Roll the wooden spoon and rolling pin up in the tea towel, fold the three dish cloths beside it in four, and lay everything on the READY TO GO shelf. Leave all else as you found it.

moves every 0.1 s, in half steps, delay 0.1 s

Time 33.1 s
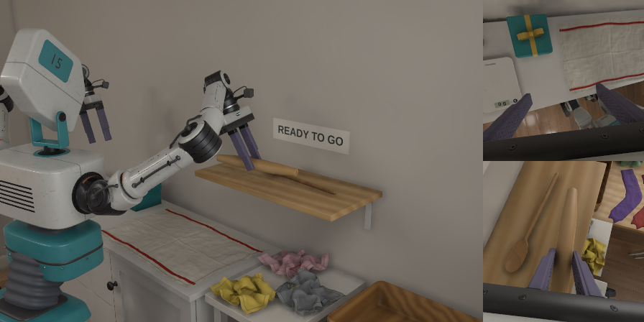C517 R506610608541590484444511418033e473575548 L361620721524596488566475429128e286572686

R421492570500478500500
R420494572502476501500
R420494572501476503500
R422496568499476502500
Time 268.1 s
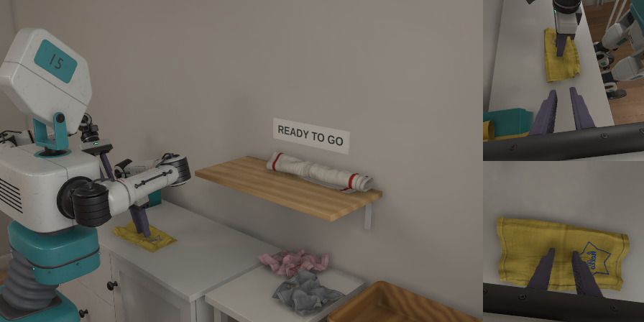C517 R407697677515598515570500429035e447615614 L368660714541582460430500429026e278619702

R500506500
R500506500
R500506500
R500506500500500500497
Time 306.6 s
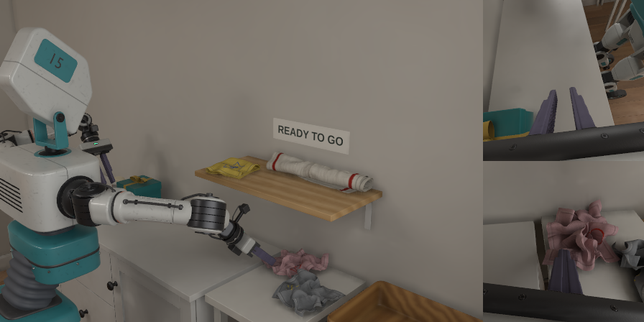C517 R522694618566567533545500411000e477616528 L368660714541582460430500429026e278618702

R496484495
R499492497501500498500
hold
hold
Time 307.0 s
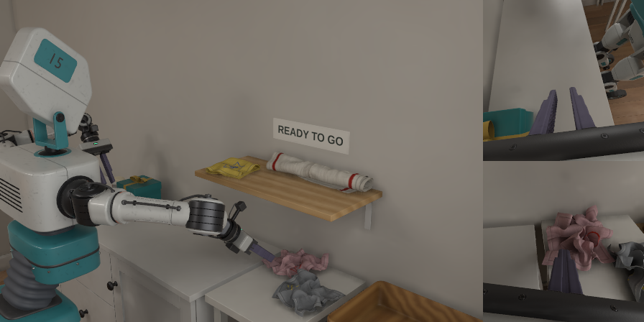C517 R522691617568565534545499411000e477616526 L368660714541582460430500429026e278618702

R500500500
R500500500500500500540
R502498497500500500540
R508498493500500500540
R512498491500500500540
R512498491500500500540
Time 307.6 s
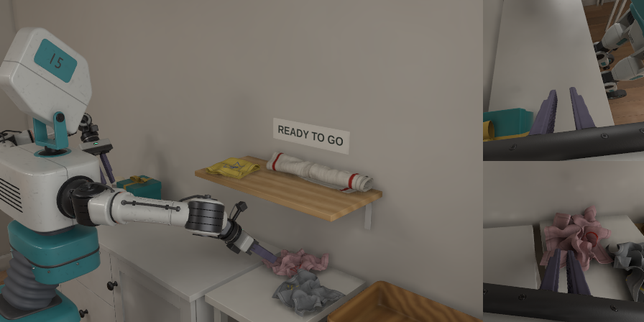C517 R523691616568565534545499411034e476616525 L368660714541582460430500429026e278618702

R509502496499500502500
R506508501499500506500
R503514506499500506500
R503518506497500505500
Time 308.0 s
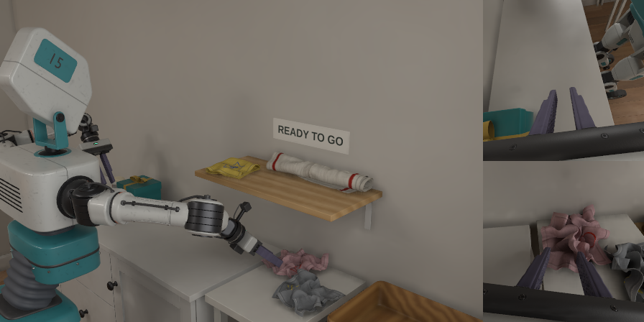C517 R525692616566567534545500411052e476616525 L368660714541582460430500429026e278618702

R504518505497500505500
R502514504
R502508501499500502500
R500504500
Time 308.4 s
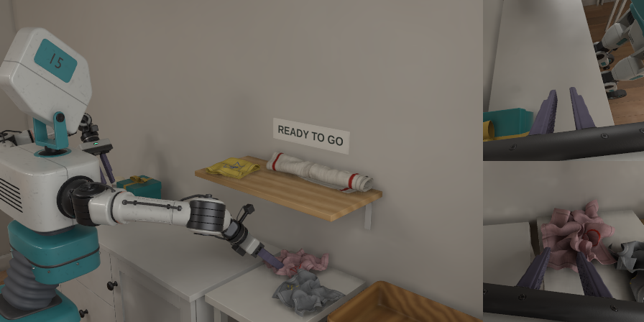C517 R525695617565569533545500411052e477616527 L368660714541582460430500429026e278618702

hold
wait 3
R500504500
R500506500
hold
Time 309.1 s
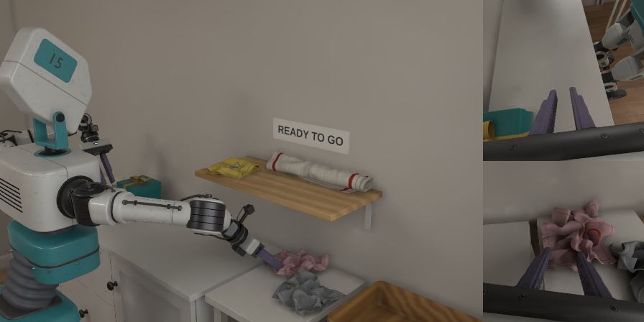C517 R525696617564569532545500411052e477616527 L368660714541582460430500429026e278618702

R501504498
R501506498
hold
R501506498
hold
R501506498499500502500
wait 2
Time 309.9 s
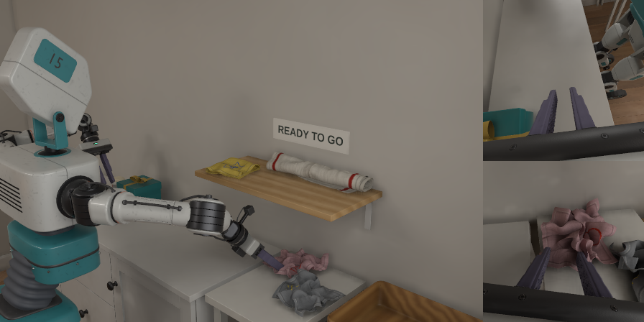C517 R525696617564569533545500411052e477617527 L368660714541582460430500429026e278618702

hold
R501506498498500499497
hold
hold
R501508498499500502497
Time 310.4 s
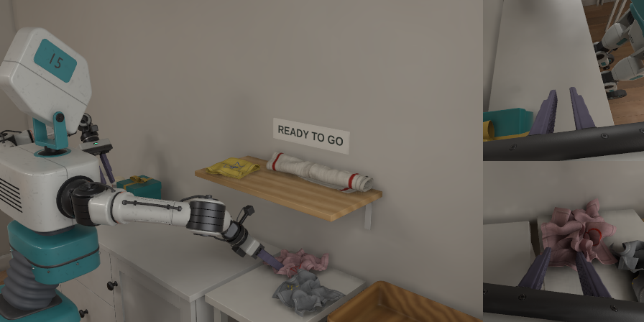C517 R525696617565569533546500411050e477617527 L368660714541582460430500429026e278618702

hold
R499508497497502501497
hold
R502508497499500502497
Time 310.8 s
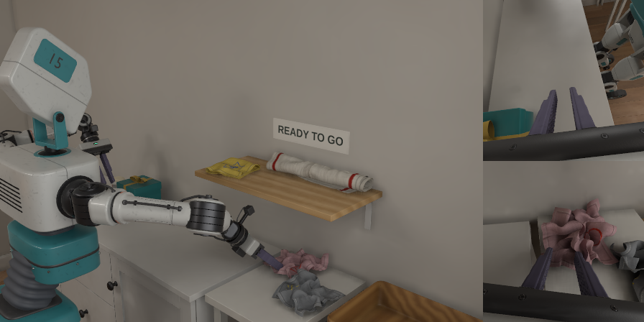C517 R525696617565569533545500411044e477617527 L368660714541582460430500429026e278618702

R502510497499500502500
R500510496497500501497
hold
R500510496497502501497
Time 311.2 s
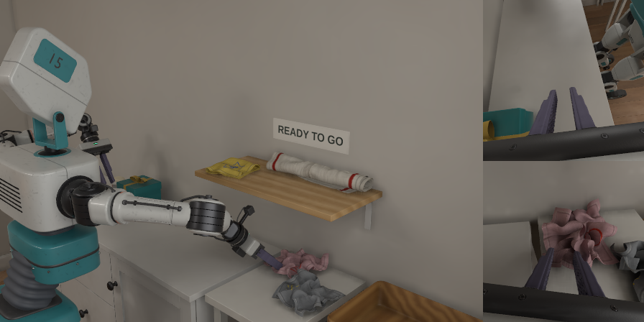C517 R525696617564569534546501411039e477617527 L368660714541582460430500429026e278618702

hold
R500512496497500501497
hold
R501510494496502502497
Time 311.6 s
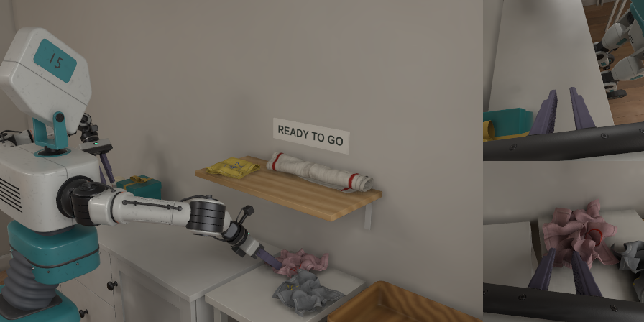C517 R525696617565568534546501411033e477617527 L368660714541582460430500429026e278618702

hold
R500512496499500502497
hold
R501510494497502501497
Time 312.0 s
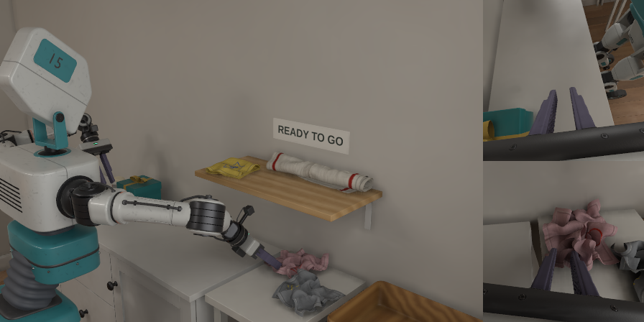C517 R525696617564568534546501411028e477617527 L368660714541582460430500429026e278618702

hold
R500510496496500502497
hold
R501512494497502501497
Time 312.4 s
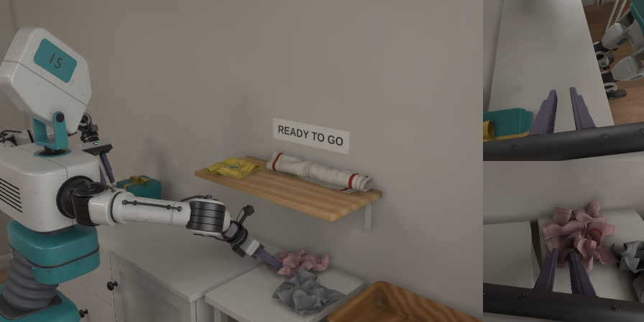C517 R525696617564569534546501411022e477617527 L368660714541582460430500429026e278618702

hold
R500510496499500502497
hold
R500510496496502502497
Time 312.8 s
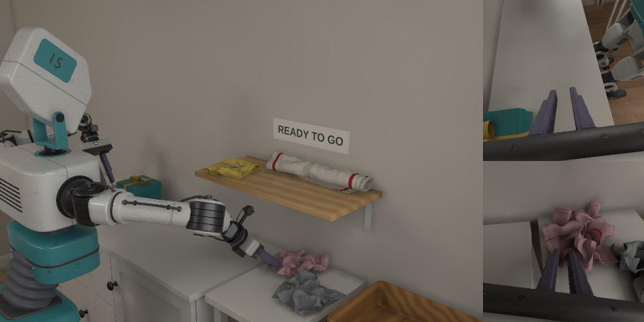C517 R525696617565568534546501411017e477617527 L368660714541582460430500429026e278618702

hold
R502510497497500501497
hold
R501512494499502502497
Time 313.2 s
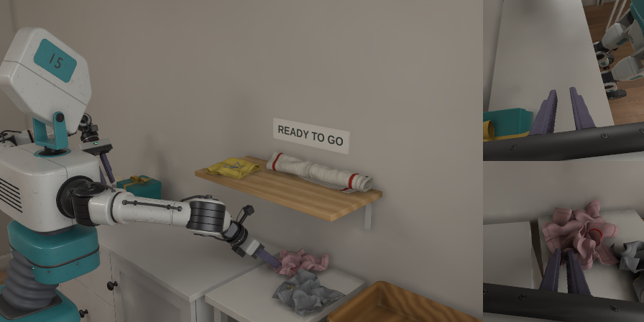C517 R525696617565569533546500411013e477617528 L368660714541582460430500429026e278618702

hold
R500512496498500503497
hold
R499510497
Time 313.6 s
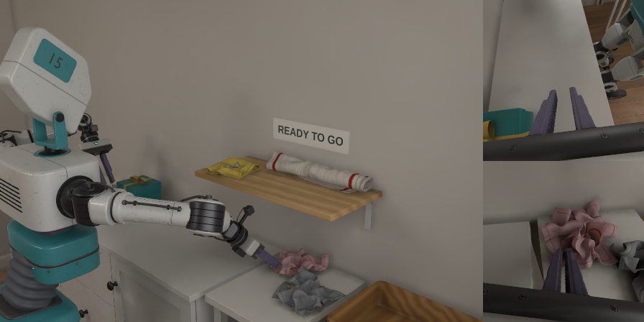C517 R525696617564569534546501411007e477617527 L368660714541582460430500429026e278618702

R499510497497502501500
hold
R499510497499500502497
hold
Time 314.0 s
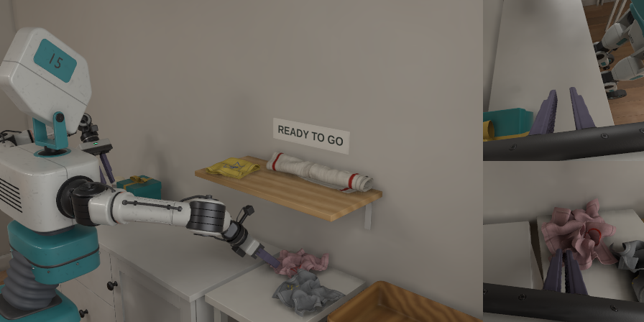C517 R525696617565569533545500411003e477617528 L368660714541582460430500429026e278618702

hold
hold
R491502500499498502500
R477494503500496500490
R464488511501492498500
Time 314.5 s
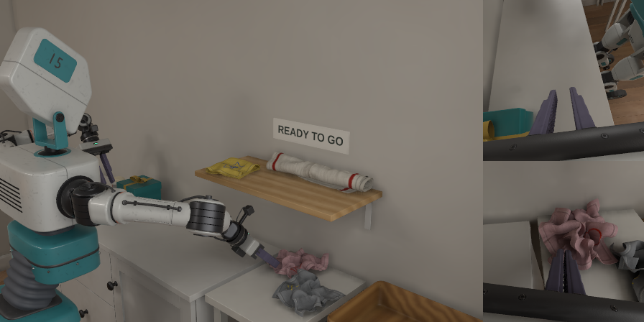C517 R524696617564569533546500411003e477617527 L368660714541582460430500429026e278618702

R451484518501490498500
R436486519500488500500
R425492522499488502500
R421496526498488503500e507494520
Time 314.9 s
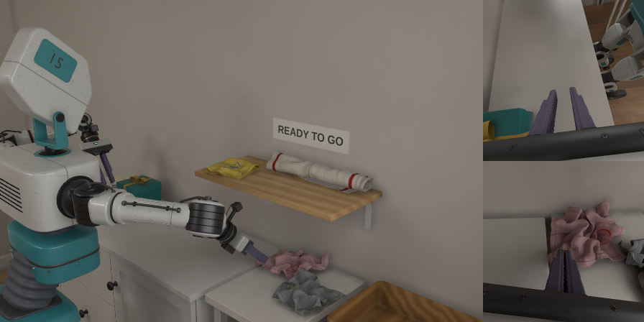C517 R514693620562568538552500415003e477617526 L368660714541582460430500429026e278618702

R419496530498488503500e509494528
R422496532498488503500e511498534
R425500535498488503500e506498545
R431498544498488503500
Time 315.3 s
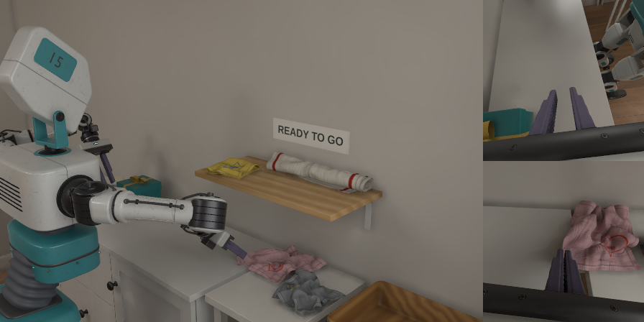C517 R497692626557570542559500419003e478616531 L368660714541582460430500429026e278618702

R436498548498490503500
R440500553498490503500
R443498555496490502500e504496574 Le499500502
R442498557496490502500e500494576
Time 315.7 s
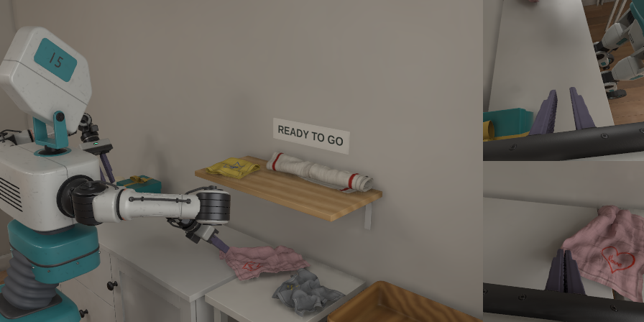C517 R482692637552572546565500424003e480617544 L368660714540582460430500429026e278618702

R442498557498490503500e495498573
R442498557498492503500e491496576
R443498560498492503500
R441498559498490503500
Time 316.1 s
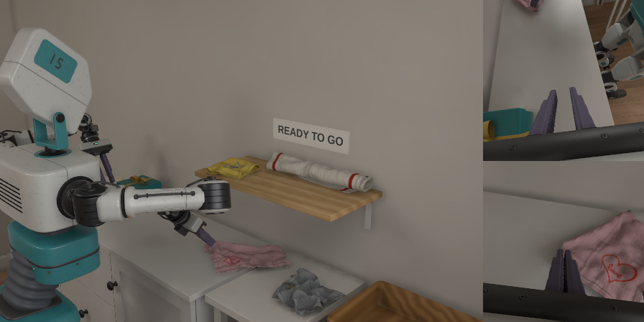C517 R470692649548574547570500429003e480615561 L368660714540582460430500429026e278618702

R442500557498490503500
R441500559498492503500e479502569
R439500558498490503500e473496567
R440500556496490502500
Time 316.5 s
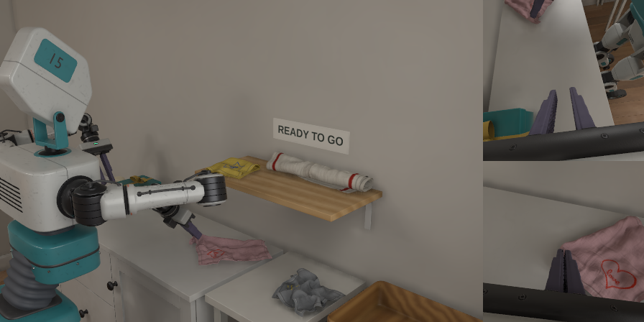C517 R457691662543576548575500433003e476616577 L368660714540582460430500429026e278618702

R441500554495488504500
R436502551494486506500
R433502549492484507500
R430502545492482507500e467496550
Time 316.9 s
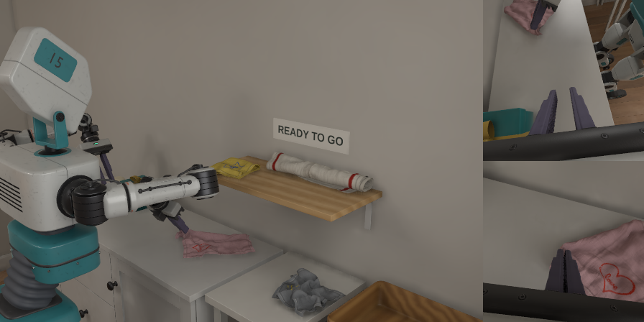C517 R444692674537579549580500440003e469617590 L368660714540582460430500429026e278618702

R428502542491482508500e463494548 Le500504500
R425502538491484508500
R426502534490484506500
R425504526490480506500
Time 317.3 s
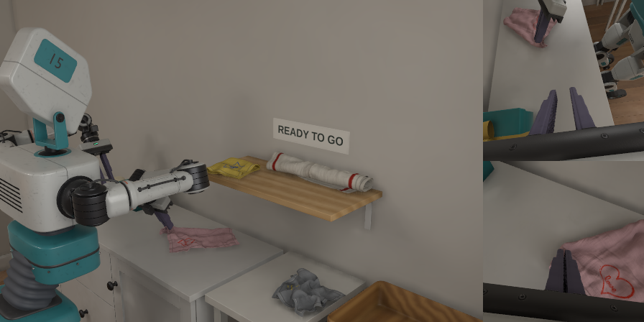C517 R428692684526585546587500450003e462616601 L368660714540582460430500429026e278618702

R424508521487478506500
R428510514487480506500
R436510507490482506500
R451508502493486505500
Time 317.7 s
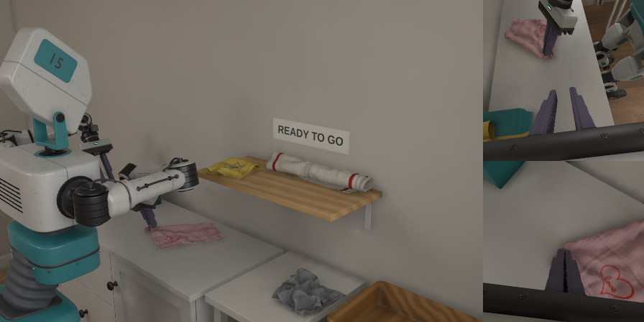C517 R412694689516590541593500464003e453618609 L368660714541582460430500429026e278618702

R466508499494490503500
R482504499
R493502500
hold
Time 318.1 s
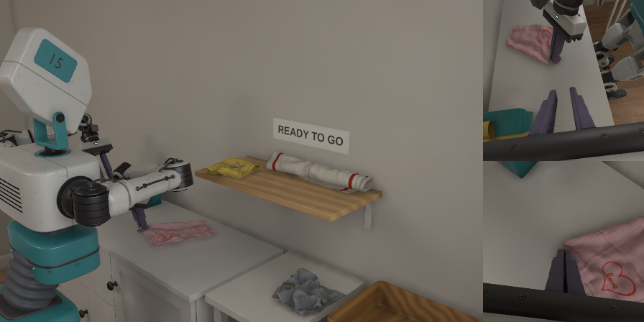C517 R404695689511592538596501471003e449619612 L368660714541582460430500429026e278618702

hold
hold
R502488501
R500476500500502500500
R499460502498504499500
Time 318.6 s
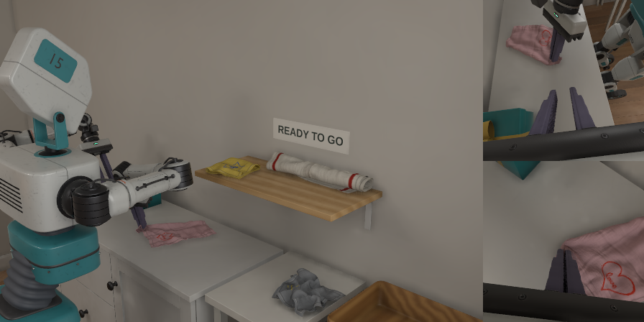C517 R404693689511592538596501470003e449618612 L368660714541582460430500429026e278618702

R496450502497506501500
R497446505497506501500
R496446502497504501500
R496446502497506501500
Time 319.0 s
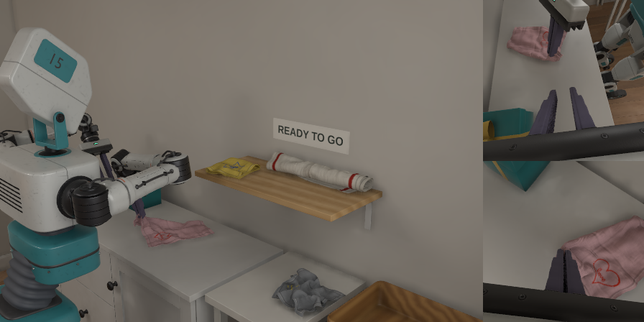C517 R403683690512592536594500467003e448613613 L368660714541582460430500429026e278618702

R495446501497508501500
R495446501497510501500
R493448500497510501500
R494458499497508501500
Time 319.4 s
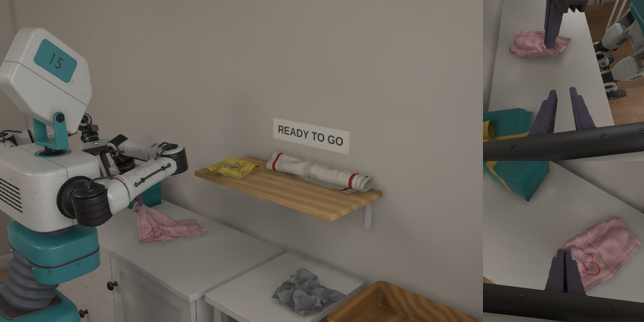C517 R402671690514593533592500461003e446607614 L368660714541582460430500429026e278618702

R496470500497504501500
R497486501497502501500
hold
R500500500
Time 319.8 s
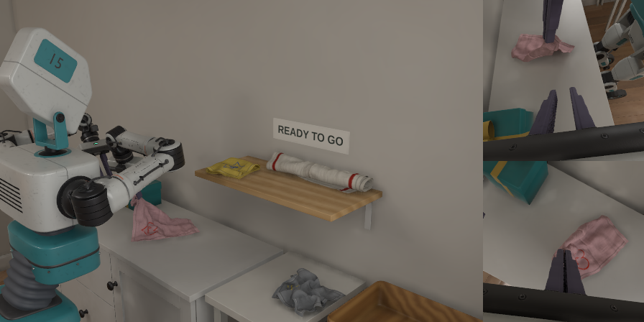C517 R401665690514594531591500458003e443604615 L368660714541582460430500429026e278618702

hold
R499500502502500501500 L499500502
R493500508502502504500 L494498506
R485502514504502509500 L486498513
R473502524506504517500 L475496520
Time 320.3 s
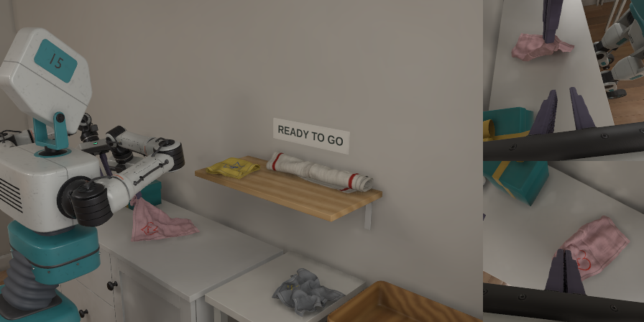C517 R400665691513594532590502457003e443604615 L367660715541582460430500429026e278618702

R463504532508506523500 L466496527
R458508538509506528500 L463496532
R453512542512506532500 L461496533
R453516542514506531500 L458498534
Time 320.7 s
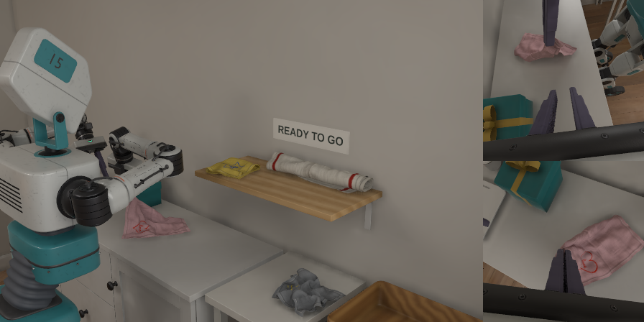C517 R392667698497593537586521454003e443608616 L360659721541582460430500429026e276618701

R453518542515506530500 L458500534
R453526538515504527500 L459500532500502500500
R456534533514504524500 L464500528
R469540517511504520500 L476502518500500500500
